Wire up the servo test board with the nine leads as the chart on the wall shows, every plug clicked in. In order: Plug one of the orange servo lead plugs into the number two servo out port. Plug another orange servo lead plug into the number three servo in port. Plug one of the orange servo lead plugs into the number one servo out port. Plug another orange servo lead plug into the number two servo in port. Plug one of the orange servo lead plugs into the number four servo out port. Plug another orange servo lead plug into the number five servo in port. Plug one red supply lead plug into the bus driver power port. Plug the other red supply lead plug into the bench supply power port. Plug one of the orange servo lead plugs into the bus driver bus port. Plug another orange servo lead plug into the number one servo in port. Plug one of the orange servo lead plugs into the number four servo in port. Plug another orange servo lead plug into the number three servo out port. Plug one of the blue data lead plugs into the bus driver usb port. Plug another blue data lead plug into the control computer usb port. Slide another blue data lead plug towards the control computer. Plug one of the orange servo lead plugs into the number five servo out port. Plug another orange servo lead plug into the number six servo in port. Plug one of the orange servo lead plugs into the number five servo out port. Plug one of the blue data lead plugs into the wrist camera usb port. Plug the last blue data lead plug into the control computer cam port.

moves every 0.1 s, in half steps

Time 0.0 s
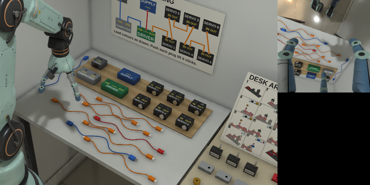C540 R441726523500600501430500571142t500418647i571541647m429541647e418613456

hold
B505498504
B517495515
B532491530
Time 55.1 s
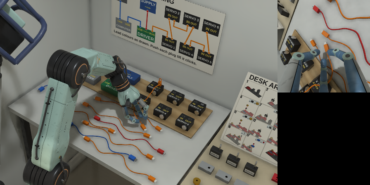C540 R515776539550583475426556537024t500480647i518510646m483510646e453680488

R497504505489530484500
R499504506489530484500
R499502506489532484500
R500502504486532484500
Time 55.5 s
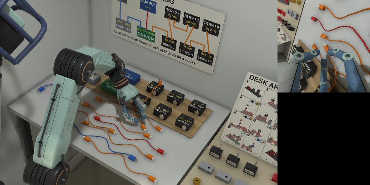C540 R515776540551574457444567548024t500480647i518510646m483510646e456686498

R500504504485530486500
R499504506485530486500
R500502504485532486500
R500506507487526490500
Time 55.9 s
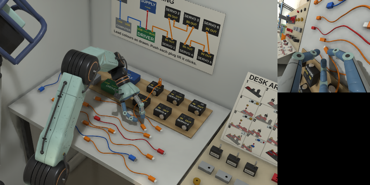C540 R514777540546563438463578551024t500480647i518510646m483510646e459694510

R497512512493514496500
R495512511497506498500
hold
R502502501
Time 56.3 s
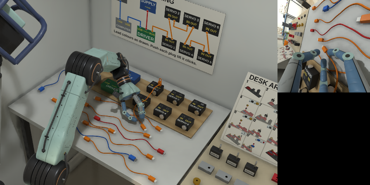C540 R514779542543560432468580551024t500480647i518510646m483510646e461699514

hold
hold
R514506481500502500500
R526514465
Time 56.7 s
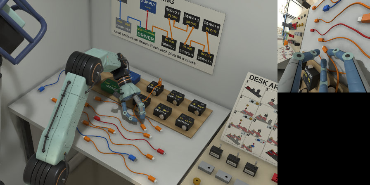C540 R515779541542560432469580551024t500480647i518510646m483510646e461698514

R519518472500502500500
R506520490
R501516498
R501508498
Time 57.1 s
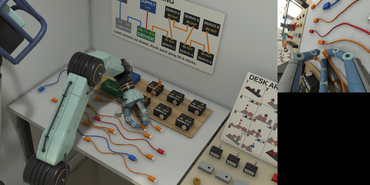C540 R518783537542560431469580551024t500480647i518510646m483510646e463699514

hold
hold
hold
R499502502t500505500i496498500m503498500
hold
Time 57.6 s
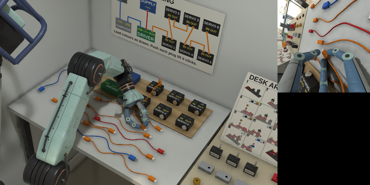C540 R518783537542560431469580551021t500482647i516509646m484509646e463699514

R500504500t500505500i496498500m504498500
R500504500t500505500i496498500m504498500
R500506500t500505500i496498500
R500506500t500505500i500501500m500501500
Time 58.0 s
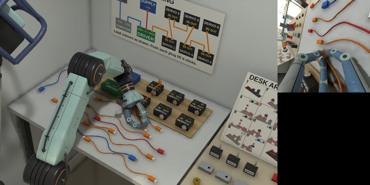C540 R517784537542560431469580551012t500489647i513506647m486506646e463699514

R500508500t500505500m499502500
R501510498t500505500
R501510498t500502499i499502500m500502500
R501512498t500510494i486495494m513496494
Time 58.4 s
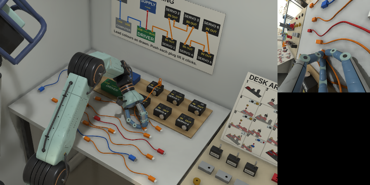C540 R517785537542560431470580551009t500491647i513504646m486504645e463699514

Rt500519487i474489484m525490485
R501510498t500527480i467486474m533486475
Rt500526481i468487475m531487476
hold
Rt500524483m531488477
hold
Rt500508494
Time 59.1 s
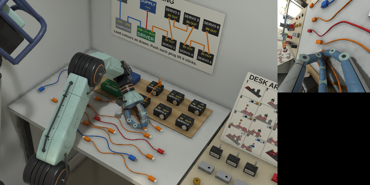C540 R518785537542559431470581551005t500493645i511503645m488503644e463700515

Rt500488500
Rt500491498
Rt500491497i469491477m531492478
Rt500497497i469495478m530496479
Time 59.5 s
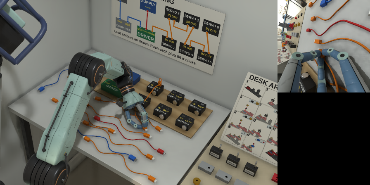C540 R518786537542560431469580551013t500482643i512496643m488496643e463700515

Rt500504499i469497479m530497480
hold
hold
Rt500505503
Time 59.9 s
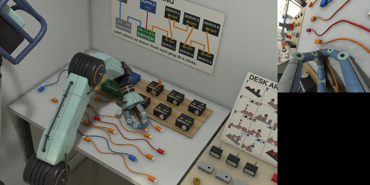C540 R518786537542560431469580551011t500485643i512496643m488497643e463700515

Rt500508503
Rt500509502
Rt500511500i469495478m530495479
Rt500511497i469493477
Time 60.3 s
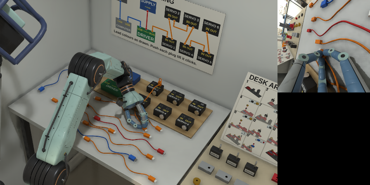C540 R518786537542559431470581551007t500489648i512500645m488500644e463700515

Rt500506497i484500493m515500494
R500508500t500516490i481496490m518496491
Rt500525483i470489478m529489479
R502510501t500528481i466487472m533487473
R502512501t500526482
Rt500525483
hold
Rt500526482i467488474m532488475
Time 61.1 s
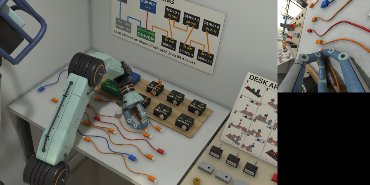C540 R518786537542559431470581551006t500491646i512500645m488500644e463700515

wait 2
Rt500493500
Rt500489499
Rt500491497m532489475
Rt500492498i467493476m532494477
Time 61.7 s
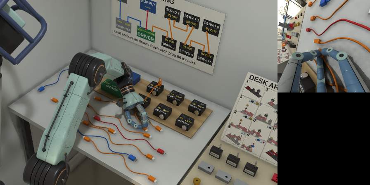C540 R518787537542559431469580551015t500481644i512493643m488494643e464700515

Rt500498500i467496477m532497478
Rt500506501i467497477
hold
hold
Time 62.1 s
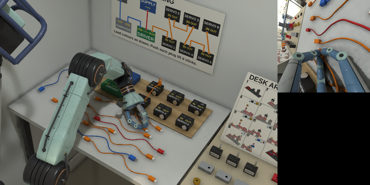C540 R518787537542560431469580551014t500482646i512494643m488494643e464700515

Rt500508500
Rt500512499
Rt500513499
Rt500517496i467495476m532495477
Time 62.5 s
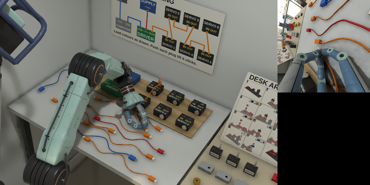C540 R518786537542559431470580551011t500485648i512496644m488496644e464700515

Rt500517493i467493475
R500496500t500516490
R500486500
R499476502
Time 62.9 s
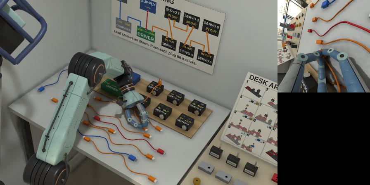C540 R518784537542559431469580551008t500488646i512497645m488498644e463699514

R499470502t500496499
R500466500t500494498
R500464500t500494498
R500476500t500498498m532494477
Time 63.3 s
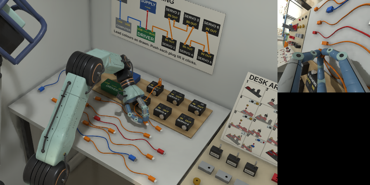C540 R518777537542560432469580551014t500481644i512494644m488495643e462697512

Rt500503500i467495477m532496478
Rt500509500i467496477
R500500500
Rt500503501
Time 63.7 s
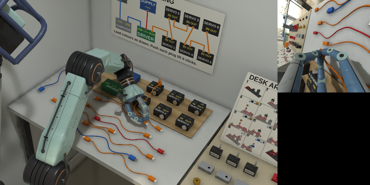C540 R518777537542560431469580551011t500485646i512495644m488496643e462696511

R502490501505504503500t500504500
R506472506515512509500t500506499
R513458510522520514500t500507497
R517456515527522514500t500508496i467494476
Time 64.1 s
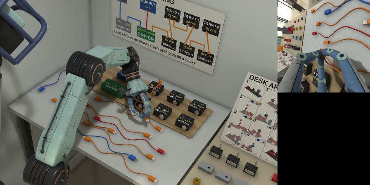C540 R519770539530570436470571564010t500486646i512496644m488497644e463695508

R520460521528522512500t500508495m532494477
R523464524527522509500
R526470527527522509500
R527472528529522511500
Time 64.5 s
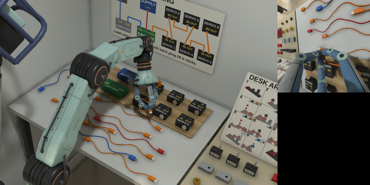C540 R523763544515584448477554581010t500486646i512496644m488497644e467695506

R527474528528522508500
R526476530529522506500
R528480531530522504500
R530482532530522504500
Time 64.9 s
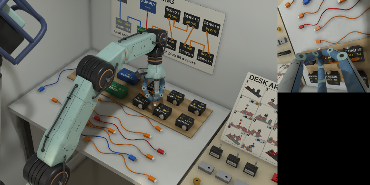C540 R529759551504594467490534594010t500486646i512496644m489497644e472697506

R530484532529522502500
R529486534529522502500
R527488533531522500500
R529488534532522498500
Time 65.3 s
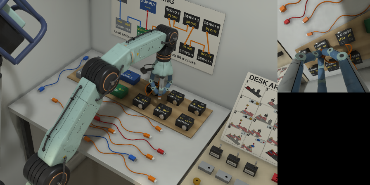C540 R535756559499599488505512599010t500486646i512496644m489497644e476698505

R529490534530522497500
R529492534530522497500
R530496535531522495500
R529496534530522493500
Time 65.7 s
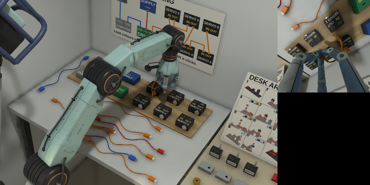C540 R541754568502599510522490597010t500486646i512496644m489497644e478698502

R529500534529522492500
R528504536529522492500
R526508535530520490500
R526510535531520488500
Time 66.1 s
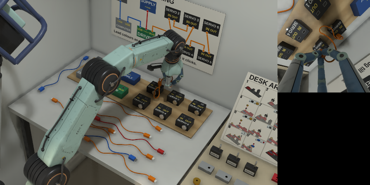C540 R548755576512595530535468588010t500486645i512496644m489497644e477695500

R525516532529522487500
R523522531526522488500
R520530529525522485500
R514538523527522483500
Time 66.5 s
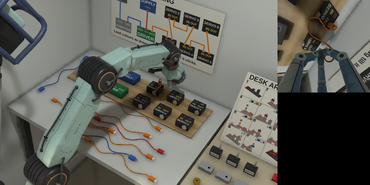C540 R553760583527586544545448573010t500486645i512496644m489497644e474693498

R508538514520516486500
R505536508511508493500
R502528504
hold
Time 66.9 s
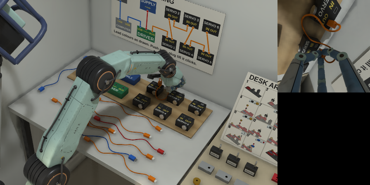C540 R555766584533581549546441566010t500486645i512496644m489497644e473692498

hold
R498500499
hold
R498504499498500503500
R498508496497498512500
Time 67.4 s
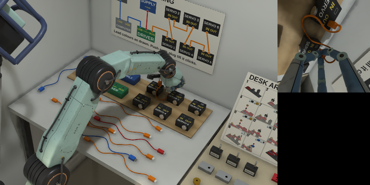C540 R554767584532581549546442567010t500486645i512496644m489497644e473692498

R499512495496496514500
R499512497
R500510500
R500510500
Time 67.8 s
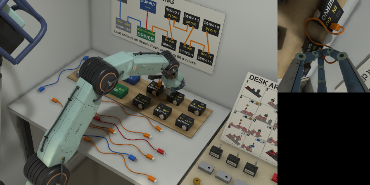C540 R554769584526584548549446568010t500486645i512496644m489497644e475694499

R500510500
R498510499
R500510500
hold
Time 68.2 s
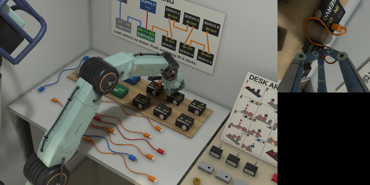C540 R554770583527584548549445568009t500486645i512496644m489497644e475694499

hold
R500512500
R500518500
R499522502
